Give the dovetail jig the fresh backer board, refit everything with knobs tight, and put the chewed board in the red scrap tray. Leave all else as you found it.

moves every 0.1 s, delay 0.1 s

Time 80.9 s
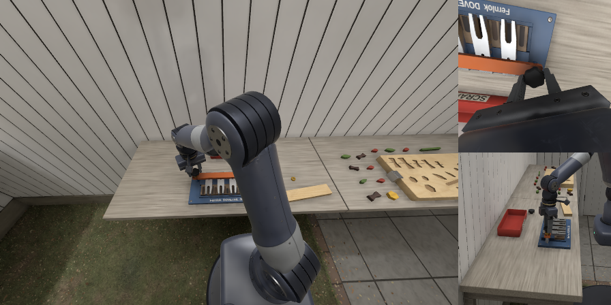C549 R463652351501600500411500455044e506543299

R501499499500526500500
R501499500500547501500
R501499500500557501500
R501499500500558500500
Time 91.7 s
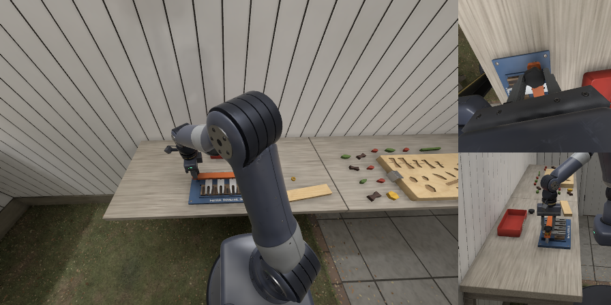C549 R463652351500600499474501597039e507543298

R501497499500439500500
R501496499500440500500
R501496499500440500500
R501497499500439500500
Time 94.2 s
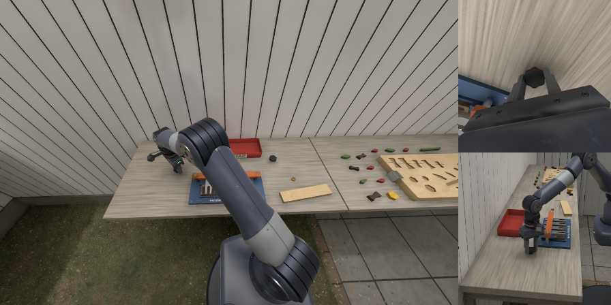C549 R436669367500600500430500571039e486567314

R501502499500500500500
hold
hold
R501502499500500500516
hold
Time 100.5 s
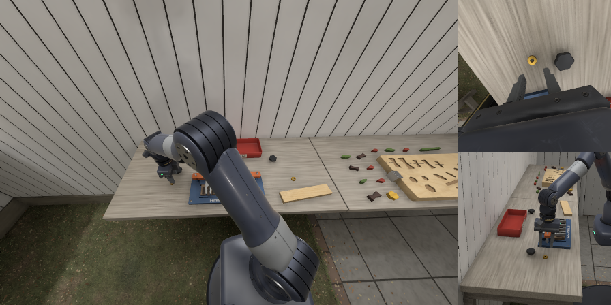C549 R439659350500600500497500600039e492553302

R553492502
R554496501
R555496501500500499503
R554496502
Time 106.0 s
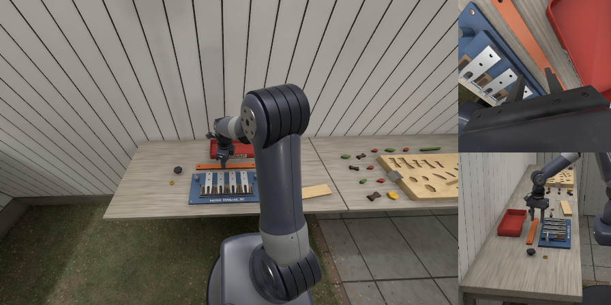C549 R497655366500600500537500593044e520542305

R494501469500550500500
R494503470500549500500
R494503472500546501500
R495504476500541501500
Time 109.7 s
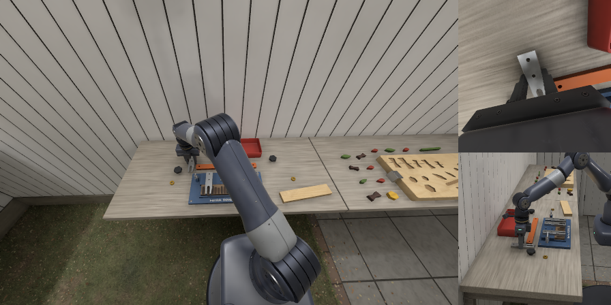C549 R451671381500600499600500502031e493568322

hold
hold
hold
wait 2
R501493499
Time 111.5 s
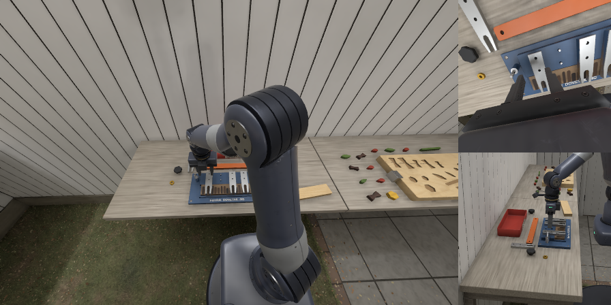C549 R477651348500600500600500502044e514539296

R504527496
R501525500
R501518500
R501509499
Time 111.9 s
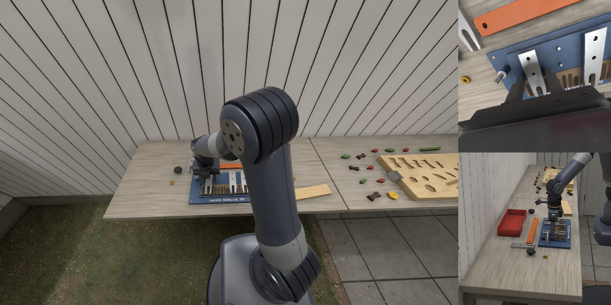C549 R478661346500600499600500502044e512541298

hold
hold
R501499500500500500460
R501499500500500500460
R501499500500500500460
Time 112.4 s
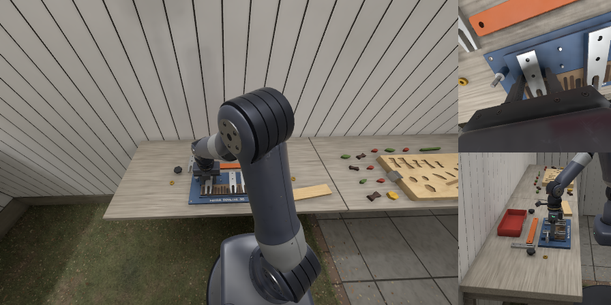C549 R478663346501600499600499502044e511541299

R500499499500500500465
hold
R501499500
hold
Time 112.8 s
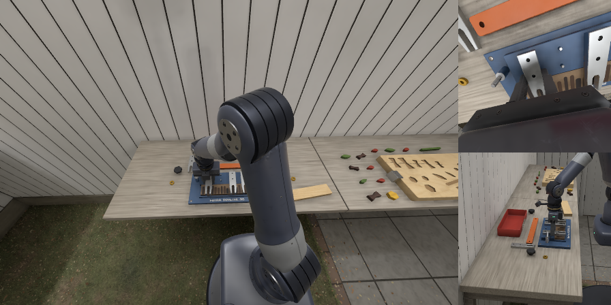C549 R478663345501600499600499502031e511541299

hold
hold
R501494499
R501486499
R500476499
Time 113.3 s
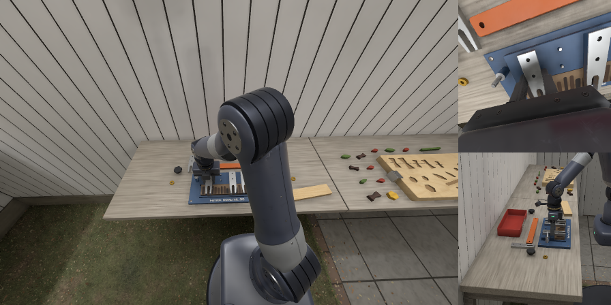C549 R478662346501600499600499502031e511541299

R497470500
R484474499
R470482498
R457490498
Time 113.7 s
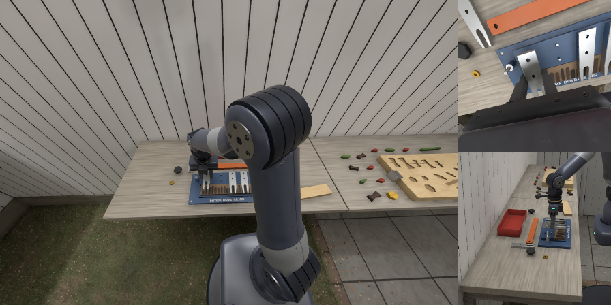C549 R475652346501600499600499502031e513538294

R449496498
R448503498
R455511498
R470527498
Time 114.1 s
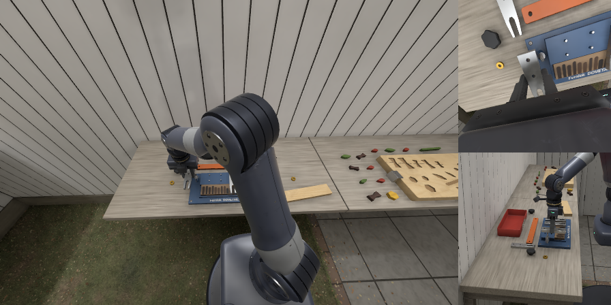C549 R455650345501600499600499502031e503543296

R484541499
R495541500
R500533500
R501522499
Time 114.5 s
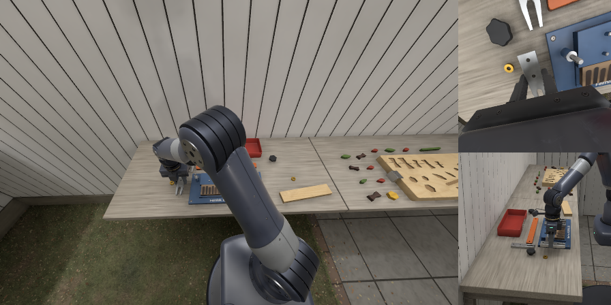C549 R446665345501600499600499502031e493551301

R501514499
R501506499
hold
hold
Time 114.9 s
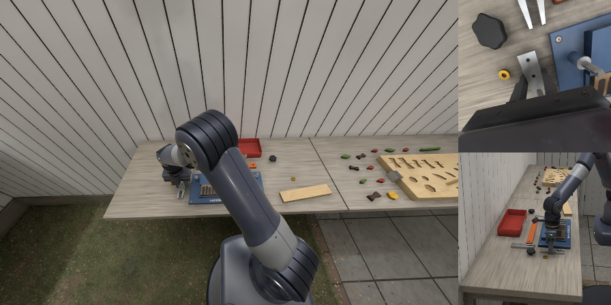C549 R445671345501600499600499502031e491554304

R502502499500500500513
hold
hold
hold
hold
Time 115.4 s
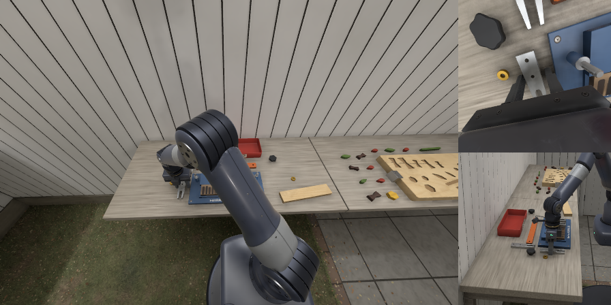C549 R446672345501600499600499502044e491554304

hold
R500494500
R500487500
R504474500
R509464500
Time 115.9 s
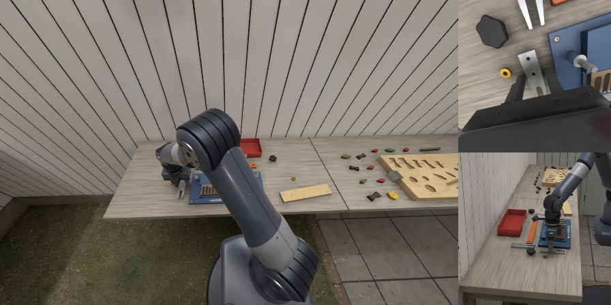C549 R446668345501600499600499502044e492553303

R520460500
R531464500
R542475501
R549487501
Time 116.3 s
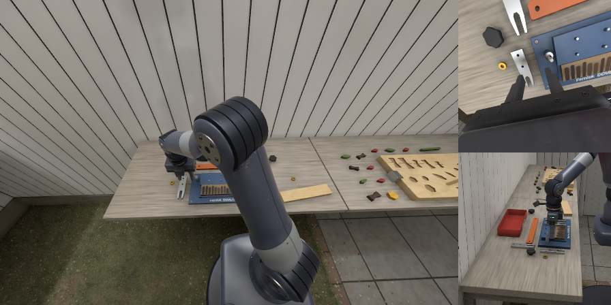C549 R456652345500600499600500502044e502544297

R552498502
R552503502
R552506502
R553506501
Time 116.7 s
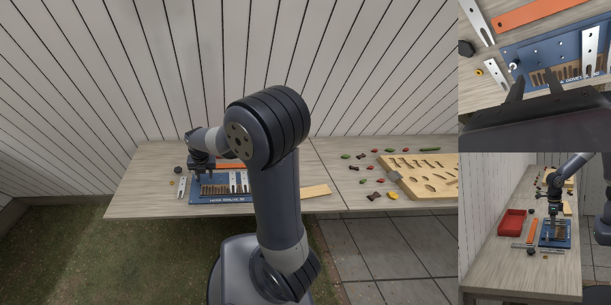C549 R478652346500600499600500502044e514538294

R552506501
R550505502
R542505501
R534505501
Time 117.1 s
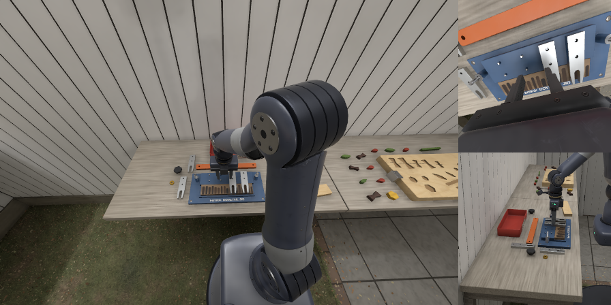C549 R499654346500600499600500502044e523536292

R520511500
R508516500
R502517500
R501514500
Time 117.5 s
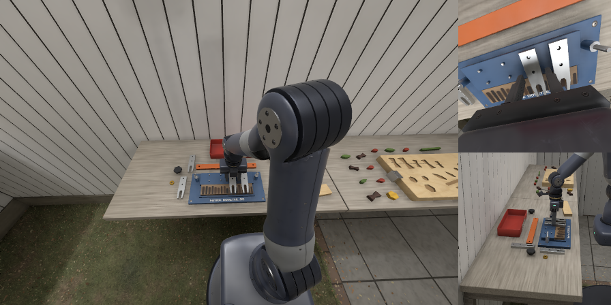C549 R506660346500600499600500502044e525536295

R501508499
hold
hold
R500499500501500500460
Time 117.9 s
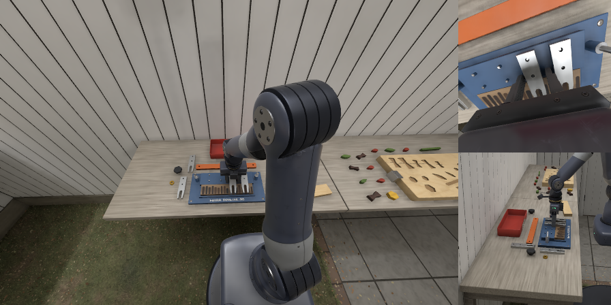C549 R506663346501600499600499502044e524537298

R500499500501500500460
R500499500500500500460
R501500500500500500466
hold
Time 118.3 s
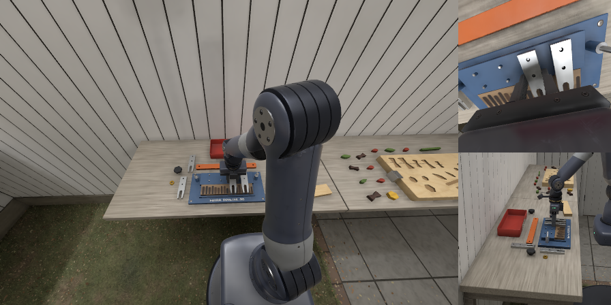C549 R506663346501600500600499502032e524537297

R501500499
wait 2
R501494499
R501487500
R501478500
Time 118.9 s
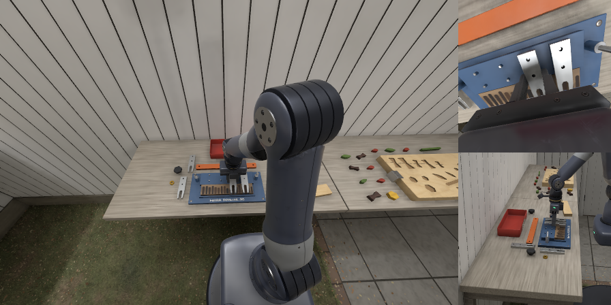C549 R506661346501600500600499502031e525537296

R504472500
R513475503
R525482506
R539490510
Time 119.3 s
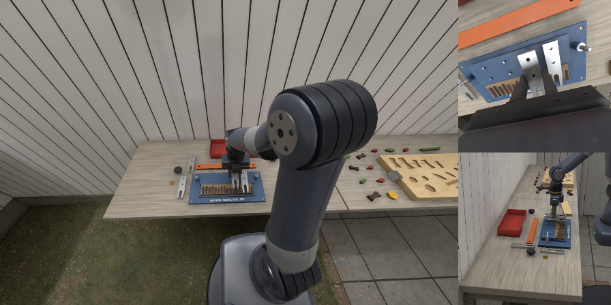C549 R510651347501600500600500502031e528534290

R548496512
R552500513
R553500513
R553500514
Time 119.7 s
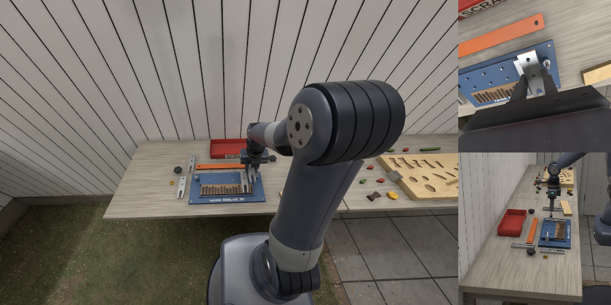C549 R530650352500600500600500502031e534533290

R553500513
R553499514
R551500513
R549506512
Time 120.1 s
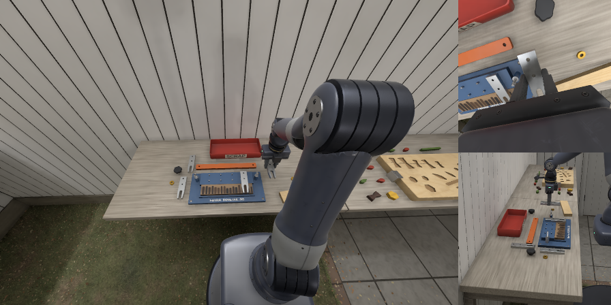C549 R553649358500600500600500502031e542535294

R543514511
R529527508
R514538504
R505539501
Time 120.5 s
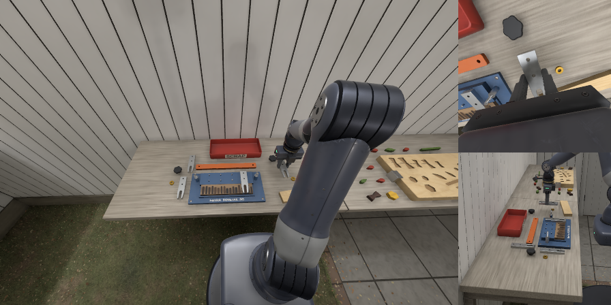C549 R568658362500600500600500502031e549539302

R501530499
R500520499
R500512499
R500505499
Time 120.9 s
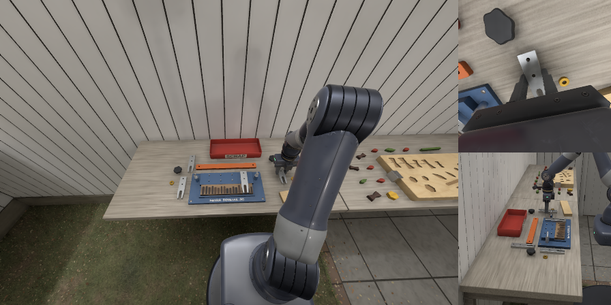C549 R569670362500600500600500502031e553545311

R500501499
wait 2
R500501500500500499513
hold
R500500499500500500500
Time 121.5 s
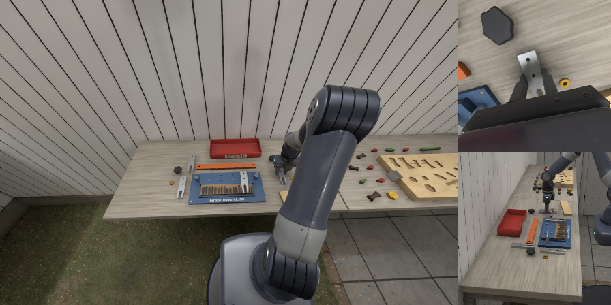C549 R569671362501600500600499502035e553546312

R500499499
hold
hold
R500493500
R500484499
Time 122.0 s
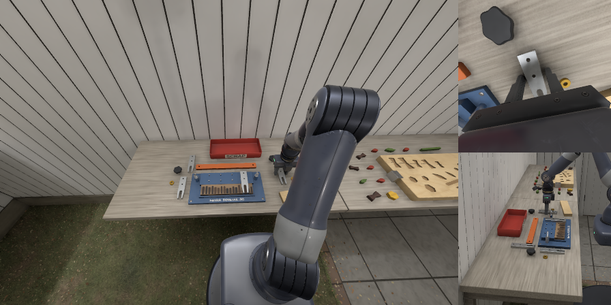C549 R569671362501600500600499502044e553546312

R498471498
R493460497
R482456494
R471460490
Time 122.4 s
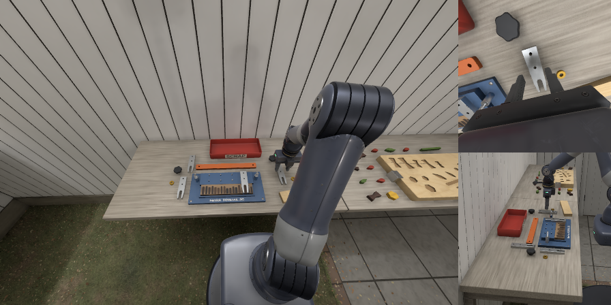C549 R567660361501600500600499502044e550540304

R460473486
R452485483
R448496483
R448502483
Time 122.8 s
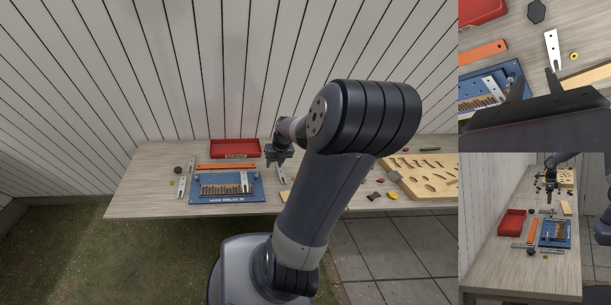C549 R551647356501600500600499502044e542534292

R447504482
R450505483
R460509486
R470515490
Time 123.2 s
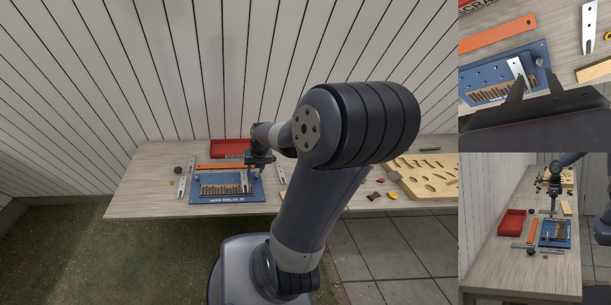C549 R529649349502600500600498502044e535533287

R484523495
R495529498
R500525499
R501517500500500501500
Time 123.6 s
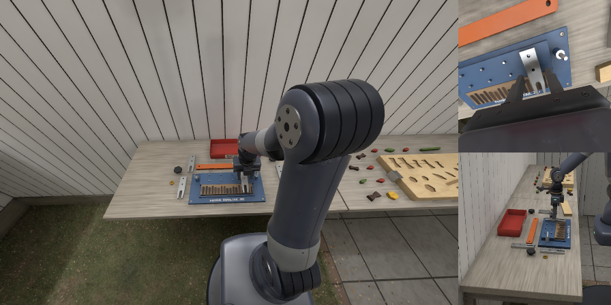C549 R520658346501600500600499502044e531535293

R501509500
hold
hold
R500499499500500500460
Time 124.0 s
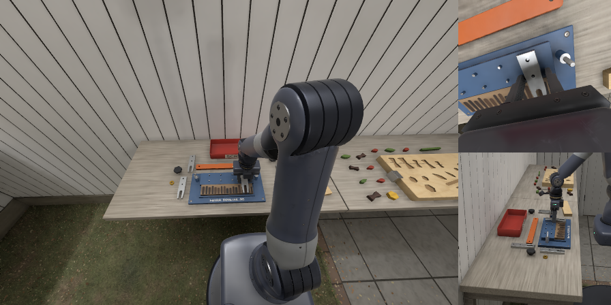C549 R520663346501600500600499502044e530536297

R500499499500500500460
R501500500500500500460
R501500500
hold
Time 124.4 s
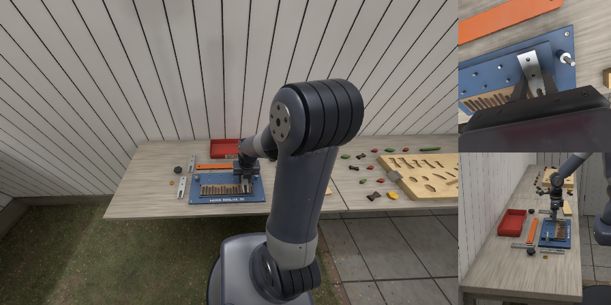C549 R520663346501600500600499502032e530536297

hold
R501494500
R501486500
R501475500
R504468501
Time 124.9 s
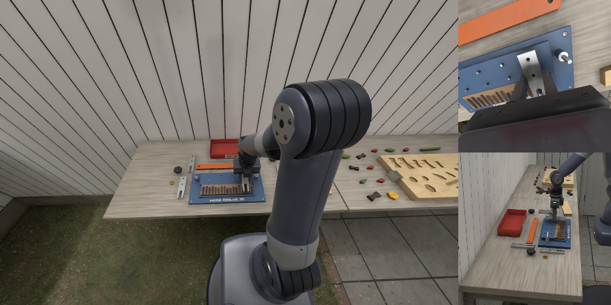C549 R520659346501600499600499502031e531535295

R515471504
R528480509
R540492515
R549500518
